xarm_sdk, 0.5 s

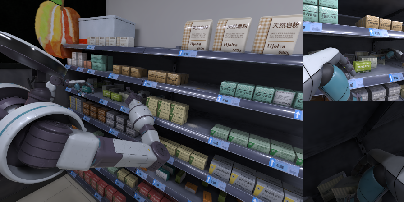R 926 88 1183, 65 64 -40, 76 -55 35, 53, tips 22 23 153, 31 96 154, 5 97 155. L 619 407 1183, 32 -65 -69, -91 -1 -41, 51, tips 22 -23 153, 30 -93 155, 6 -94 154. Base. Camera -99 -693 1501, 80 54 -26, 58 -81 10
right.set_servo_cartesian([926.4, 87.9, 1182.8, 138.3, -57.9, 91.0])
right.set_gripper_position(379)
right.move_thumb(22.1, 23.1, 153.0)
right.move_index(31.0, 96.0, 154.3)
right.move_middle(4.7, 97.1, 154.9)
left.set_servo_cartesian([618.7, 407.2, 1182.6, -149.4, -36.3, -108.8])
left.set_gripper_position(361)
left.move_thumb(21.5, -22.5, 153.2)
left.move_index(29.9, -93.5, 154.5)
left.move_middle(6.0, -93.6, 154.4)
base.move(0.0, 0.0, 0.0)

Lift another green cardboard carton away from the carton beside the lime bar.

right.set_servo_cartesian([926.7, 87.7, 1186.6, 137.5, -57.9, 91.6])
right.set_gripper_position(414)
right.move_thumb(22.2, 19.8, 153.1)
right.move_index(31.4, 98.8, 154.4)
right.move_middle(5.1, 99.7, 155.3)
left.set_servo_cartesian([621.8, 402.1, 1183.5, -149.5, -36.3, -108.3])
left.set_gripper_position(360)
left.move_thumb(21.7, -22.8, 153.3)
left.move_index(30.4, -93.6, 154.8)
left.move_middle(6.0, -93.2, 154.4)
